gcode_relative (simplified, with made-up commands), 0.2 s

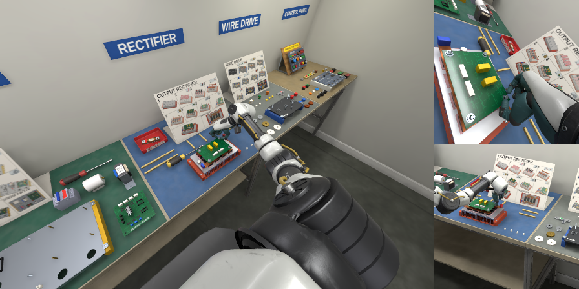R 506 -448 80, 7 5 -100, 79 61 8, 7, tips 18 32 106, 18 63 108, 7 43 72, -10 40 62, -22 40 56. Base. Head -40 48. Camera 51 -57 699, 51 -43 -74, -64 -77 0

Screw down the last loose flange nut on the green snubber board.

G91 G1 X0.2 Y0.9 Z-1.0 A0.3 B0.3 C13.4 S7.0
M100 (middle) -1.0 -0.6 1.2
M100 (ring) 0.2 -0.2 1.4
